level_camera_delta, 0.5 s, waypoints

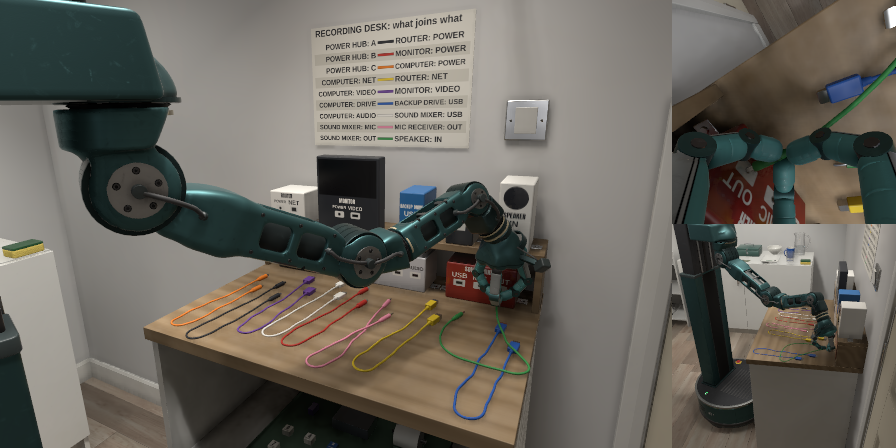R 330 397 837, 8 99 14, -100 8 -2, 6, tips 0 -11 137, 10 6 134, -10 6 138. Base. Camera 430, -1 26 97, 100 2 0

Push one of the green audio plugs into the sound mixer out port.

R501497503501500499510t500523480i476487480m529483469 B500500500
